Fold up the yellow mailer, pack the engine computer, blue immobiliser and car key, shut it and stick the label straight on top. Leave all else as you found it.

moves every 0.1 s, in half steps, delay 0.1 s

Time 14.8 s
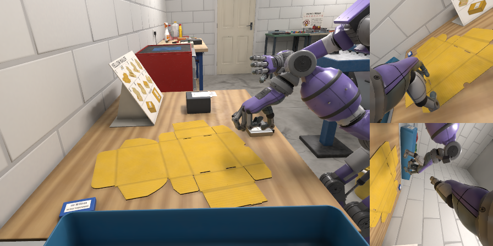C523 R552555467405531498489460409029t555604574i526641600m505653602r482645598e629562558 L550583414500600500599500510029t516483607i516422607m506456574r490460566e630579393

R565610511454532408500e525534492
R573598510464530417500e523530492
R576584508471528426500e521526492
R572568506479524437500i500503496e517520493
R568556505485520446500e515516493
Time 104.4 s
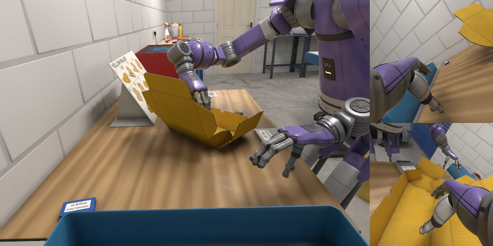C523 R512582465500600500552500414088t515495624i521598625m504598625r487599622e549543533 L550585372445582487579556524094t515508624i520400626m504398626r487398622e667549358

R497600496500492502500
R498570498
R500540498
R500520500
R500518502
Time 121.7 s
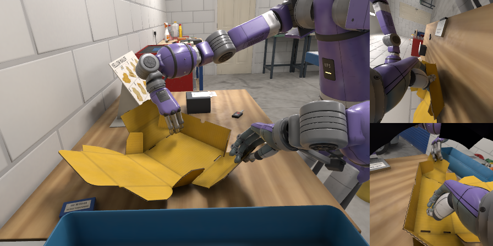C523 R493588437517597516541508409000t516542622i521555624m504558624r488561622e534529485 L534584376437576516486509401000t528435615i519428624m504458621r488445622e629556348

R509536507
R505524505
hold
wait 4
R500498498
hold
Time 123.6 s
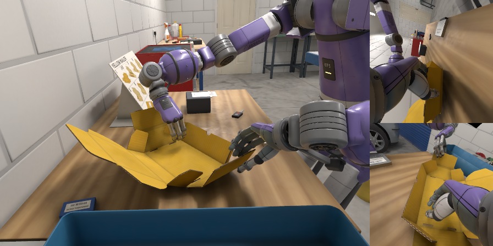C523 R494594438517597516541508409012t515533624i521560625m504560625r488561622e535533486 L534584376437576516486509401038t517475625i519418625m504426626r487421623e629556348

Li501500500
hold
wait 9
L502496500
L516482497
L530466495
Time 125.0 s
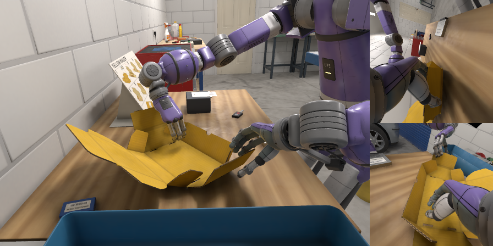C523 R494594438517597516541508409012t515533624i521560625m504560625r488561622e535533486 L534584376437576516486509401067t515494624i521412625m504412625r488412622e629556348

L532456495500498498500
R500502500 L524456500501494494500
R502510502497500505500 L504462512504486489500
R505518505491500510500 L488464522505478483500
R508522509488500512500 L473464531505474479500
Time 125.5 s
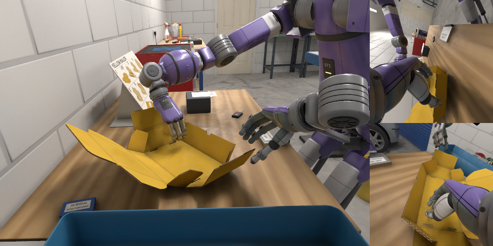C523 R494595438516597516541508409012t515533624i521560625m504560625r488561622e535534487 L540574376440579513492510401067t515494624i521412625m504412625r488412622e634552345

R508522509488500512500 L465464534506470477500
R507522507488500512500 L464466537506468477500
R505520505488500512500 L465468536506468477500
R505520505488500512500e514520536 L464470538508468476500
R505518505489500510500 L464476540508470476500
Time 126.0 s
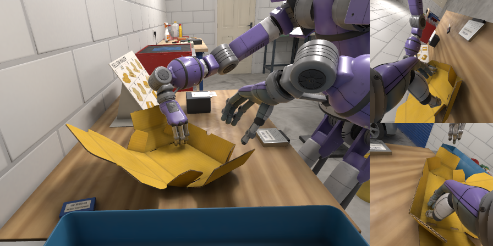C523 R496600440505600505540503409012t515533624i521560625m504560625r488561622e540544499 L532565384455589503521513403067t515494624i521412625m504412625r488412622e622550342

R503512504493500505500 L463486547508468476500e429514524
L464496551506468477500
R500508500500500500500 L464502555506470477500
L463506557506470477500
L463508559508468476500
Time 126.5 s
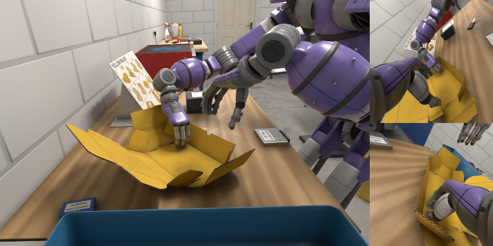C523 R496602440500600500540500408012t515533624i521560625m504560625r488561622e541545503 L523563397475597498550511414067t515494624i521412625m504412625r488412622e603552348

R502508502 L463510557508468476500
L463510557506468477500
Rt499501500 L466508552507472479500
L479504534504482485500
hold
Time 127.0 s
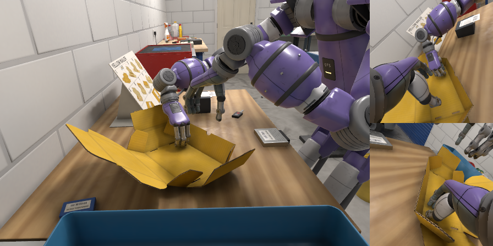C523 R496602440499600500540500408012t515533624i521560625m504560625r488561622e541546503 L516565410495600499571503430067t515494624i521412625m504412625r488412622e587555361

hold
L500500498500500502500
hold
L498504500t500497500i500503500m500503500r500502500
L501520496500502500500t500492500i500509500m500508500r500508500
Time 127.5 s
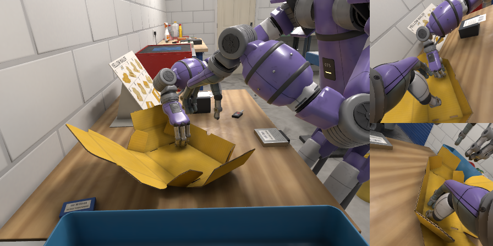C523 R496602440499600500540500408012t515533624i521560625m504560625r488561622e541546504 L514565413499600500575501434067t515494624i521412625m504412625r488412622e585555363

L505538493500506500500t500488500i500513500m500512500r500512500
L507548493500506500500t500489500i500512500m500512500r500512500
L505548493500506500500t500490500i500512500m500512500r500512500
L505548493500506500500t500490500i500512500m500512500r500513500
L505546495500506500500t500490500i500511500m500512500r500512500
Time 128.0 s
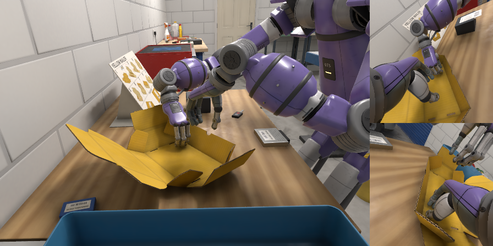C523 R496602440499600500540500408012t515533624i521560625m504560625r488561622e541546504 L515574412499600500573501431037t515480625i521429625m504428625r488427622e590557362

L505548495500506500500t500489500i500505500m500505500r500506500
L505546495500506500500t500495500i500503500m500504500r500503499
Rt501500500 L505544495500506500500t500496500
L503538495t501493498i500506499m500504499r500501500
L502532498t500498500i500501500m500501500
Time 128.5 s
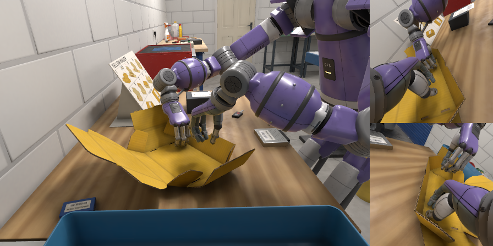C523 R496602440499600500540500408012t515533624i521560625m504560625r488561622e541546504 L517585411500600501569501428015t515469625i521439625m504439626r488439621e595560361

L502528500m500499500
L502526502
L500524502
L502524502
Rt500500501 L502526502
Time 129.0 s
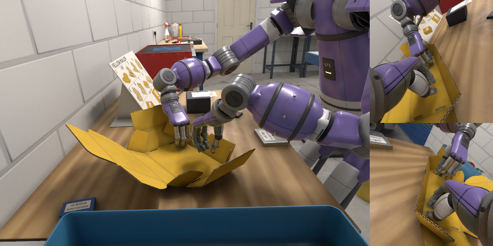C523 R496602440499600500540500408012t515533624i521560625m504560625r488561622e541546504 L517594411499600501568501427012t515466625i521440625m504439625r488439622e598562362

Rt500500501 L502526502
Rt499500500 L500526502
Rt500500499 L500524502
L500522502
L500516500
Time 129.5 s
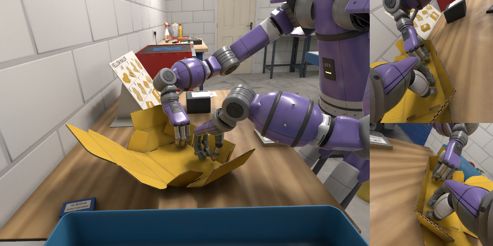C523 R496602440499600500540500408012t515533624i521560625m504560625r488561622e541546504 L518601411499600501568501427012t515466625i521440625m504439625r488439622e600564363

L500506500
Rt500501500
Rt501507498i500497499m500498499
R502508500t501514496i500493498m500496499 L500502500500502500500
R511508492500508500500t502517494i500492497m500496498 L509504503500504500500
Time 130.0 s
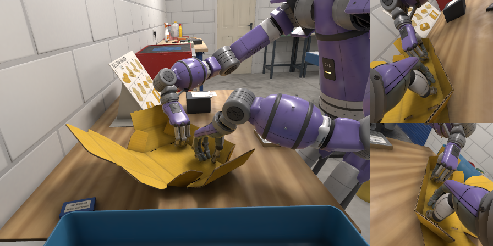C523 R496602440500600500540500408008t515535623i521558624m504559625r488561622e541546503 L518602411499600500568501427012t515466625i521440625m504439625r488439622e600564364

R520506488500514500500t501511496m500497499 L515504506500508500500t500501499e511506502
R527502491500518498500t499489504i500507503m500505502 L521504505500512500500
R529502493500518498500i500507503 L521504503500514500500
R520502497t500491503m500505502
R508506501502504500500t501494501i500505501 Lt500502501
